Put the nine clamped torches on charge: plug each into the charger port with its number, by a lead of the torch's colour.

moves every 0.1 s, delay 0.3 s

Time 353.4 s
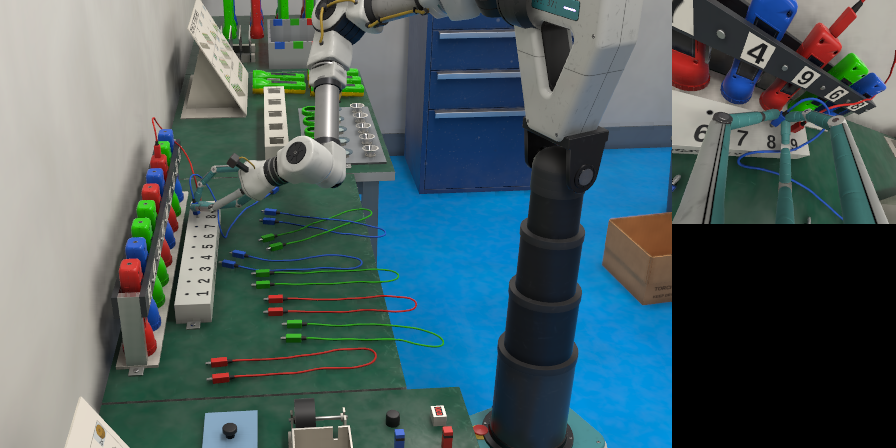C527 R429697664418549530527487595005t500486698i504505697m496505698e507609714

hold
hold
R503502499502499498500t500527489i473482485m527481484
R503503498504499497500t500529488i471480483m529480482
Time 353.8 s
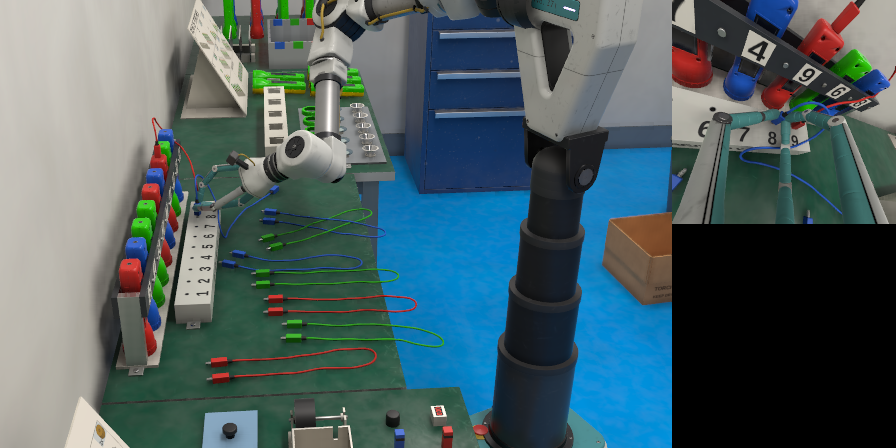C527 R430697664420552530527488595005t500486698i504505697m496505698e507608715

R503504498505500496500m530480481
R503506498i470480482
R503508499
R503509500
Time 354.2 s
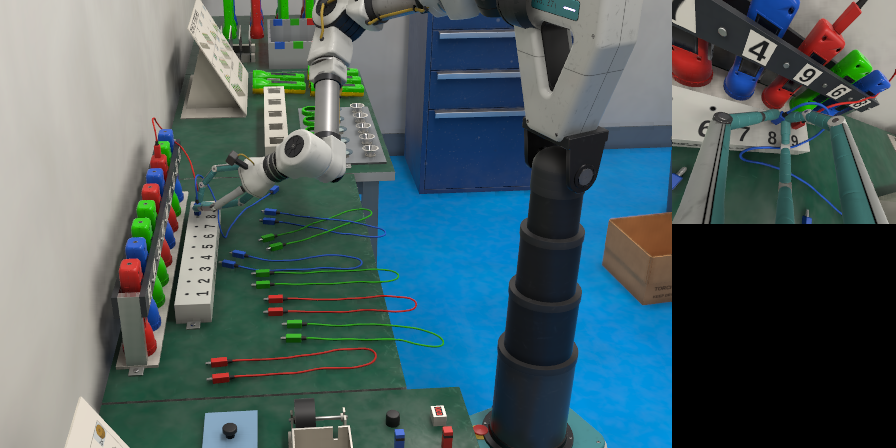C527 R430697663421553530527485595005t500487698i504505697m496505698e506608714

hold
hold
hold
R504503501
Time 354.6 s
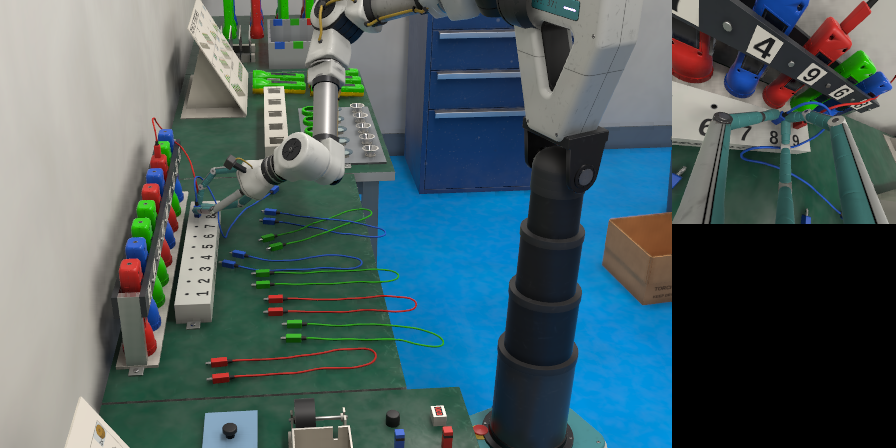C527 R430698663421553532527483595005t500487698i504505697m497505697e506609712

R504501501t500523491i477484488m522484487
Rt500508498i492494497m508494497
Rt500499500i500501500m500501500
Rt500499500i501501500m499501500
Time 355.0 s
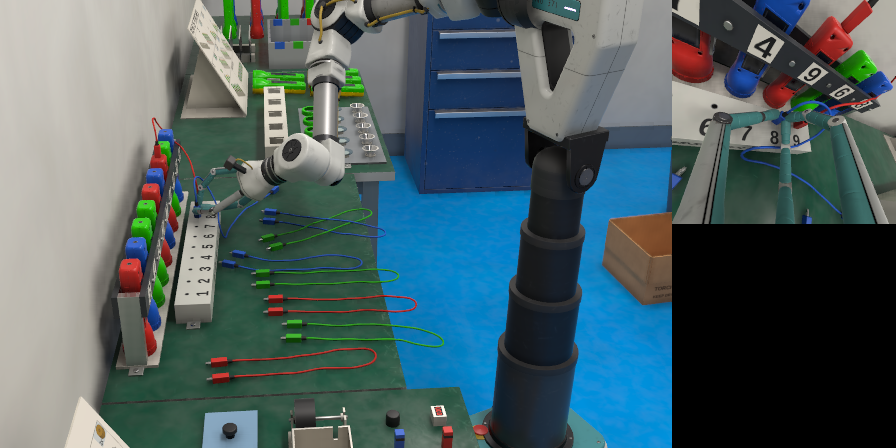C527 R430698663421553532527483595005t500486698i504505697m497505698e506609712

R503501500501500499500t500499500i501501500m498501500
R502499500t500499499i501500499
hold
R501498500
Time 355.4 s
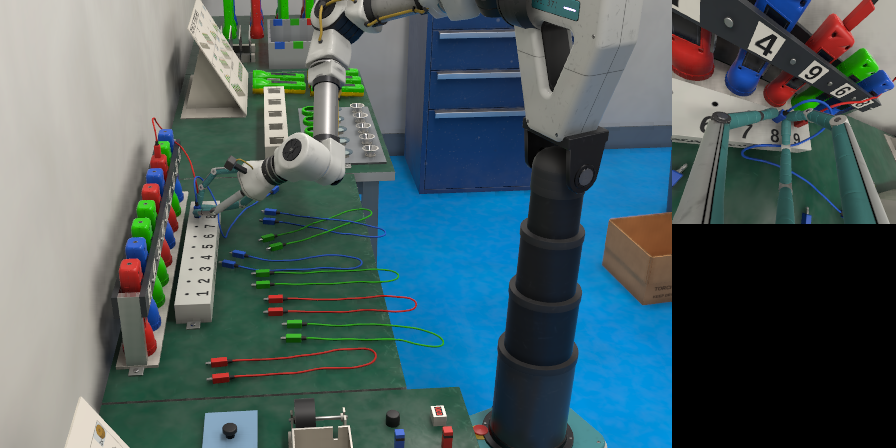C527 R431699663422554532527482595011t500483699i507507698m495507698e506609713

R503497499t500498500i502501501m496502500
R511490496t500494501i508503502m490504501e500494503
R521482493t500494501i509503502m490503501
R535473489t500498501m493502501
R546466489500500500500t500502500i503501500m496501500
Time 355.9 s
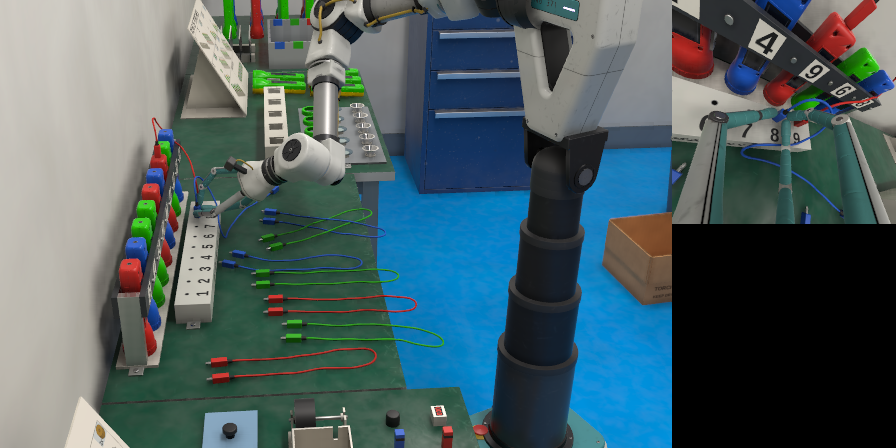C527 R431699663422554532527482595016t500481698i509508698m492508698e506609713

R554459494499500497500i502501500m498500500
R556454502497500492500
R549454513492500479500
R539457522487502468500
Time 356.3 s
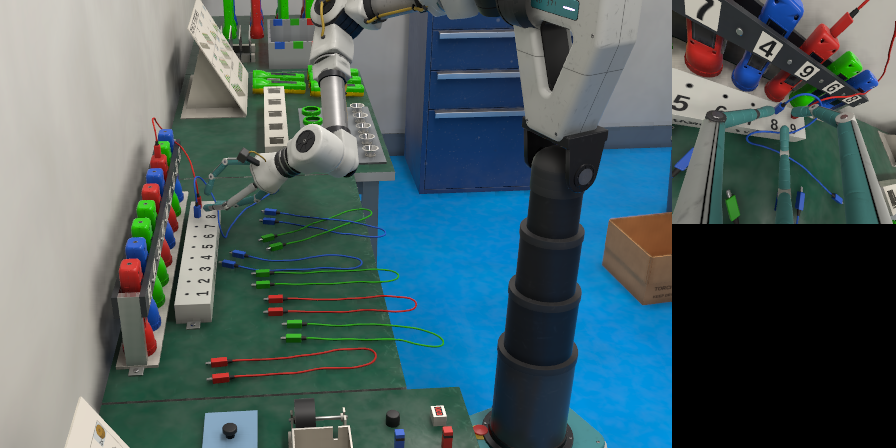C527 R442691660422554532526482595029t500478699i517510699m482511699e507606716

R529462528479507462500
R522468530474514463500
R516474529471525469500
R511480526472535475500
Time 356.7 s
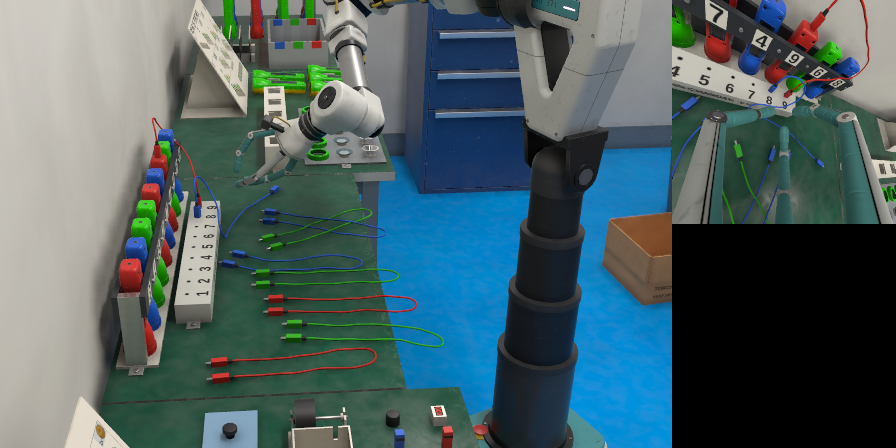C527 R457679665437573527524485596030t500478699i518511699m482510699e517592731

R507485523475543480500
R505489521479547483500
R504491522483550484500
R503493522486551486500
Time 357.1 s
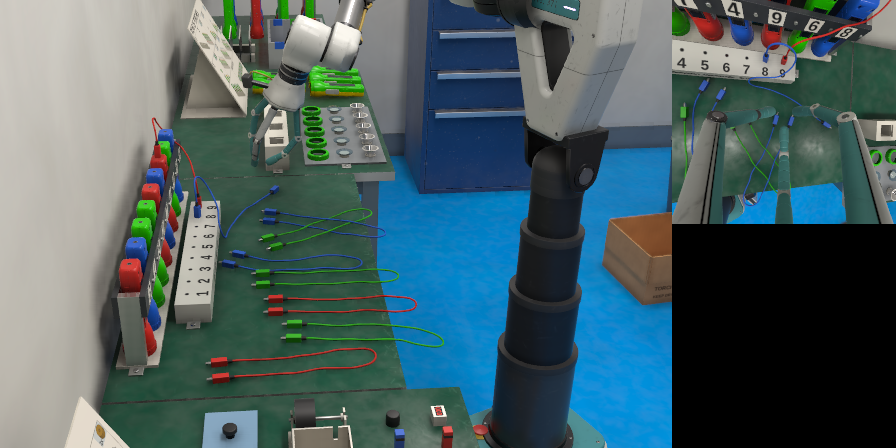C527 R464673673471595513547502588030t500478699i518511699m482510699e530582741

R503494523490552488500
R503495523493553491500
R503496524496554494500
R503498524498554497500e512499507
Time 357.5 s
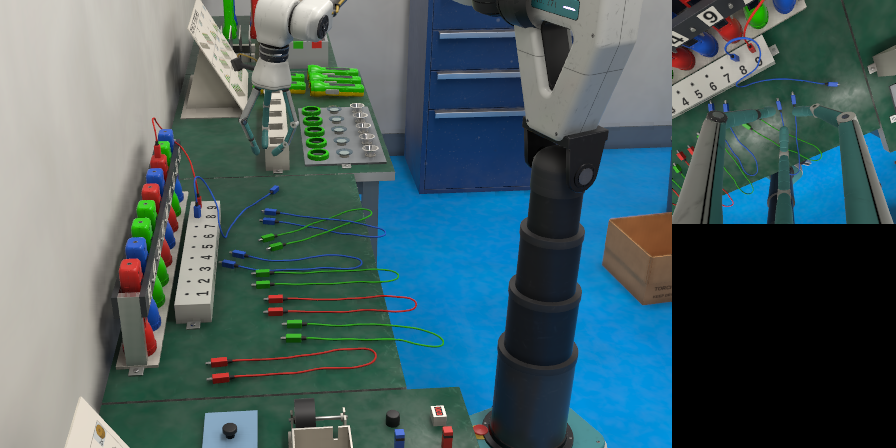C527 R466670680492600503586505550030t500478699i518511699m482510699e533580743

R503500524499555499500e514500508
R502501524500555500500
R502502523500555500500
R502503523500555500500
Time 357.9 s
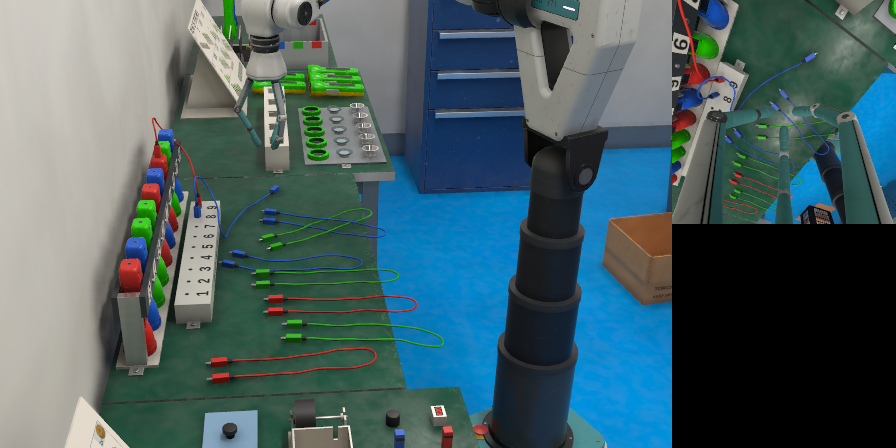C527 R467670687500600500600500493030t500478699i518511699m482510699e537579745

R502505522500555500500
R501507522501555500500
R501509521501555500500
R500511520501555500500
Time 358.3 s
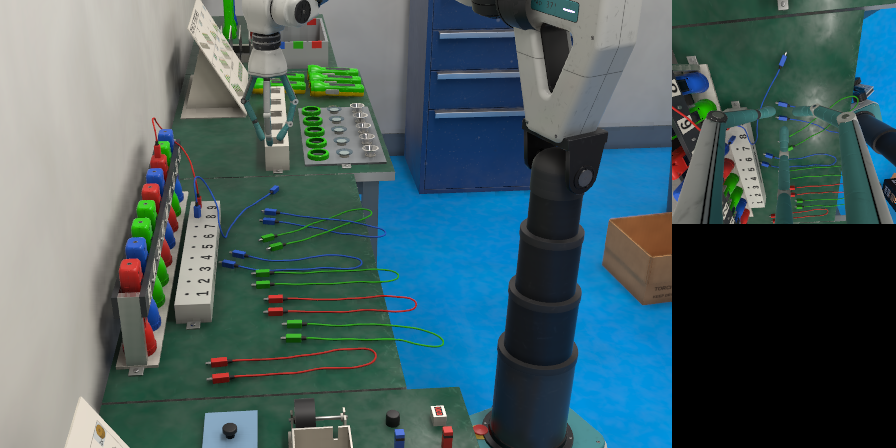C527 R467671695500600500578500437030t500478699i518511699m482510699e541578747

R501513519500555500500
R500515518500555500500
R501518517500555500500
R501522515500554500500
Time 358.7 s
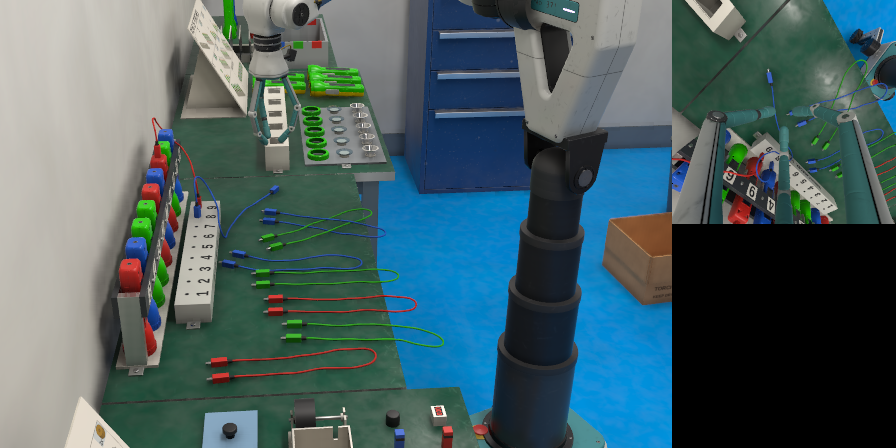C527 R467674702500600500529500404030t500478699i518511699m482510699e543577748

R500529514501551500500
R500535512501546501500
R500538509500535501500
R501537506500524501500
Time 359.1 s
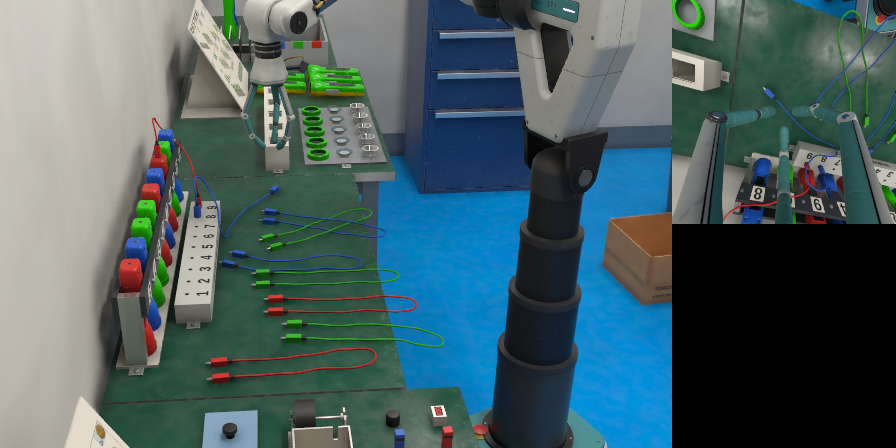C527 R466681707501600500469500405030t500478699i518511699m482510699e543577748

R501525503
hold
Re499508499
hold
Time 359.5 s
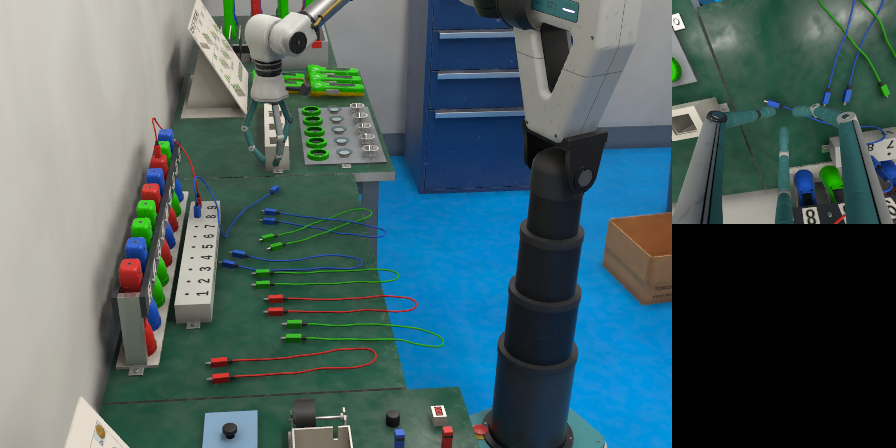C527 R466693711500600500436500423030t500478699i518511699m482510699e540579747

R502499499500500500500
hold
hold
R501500500500509500500
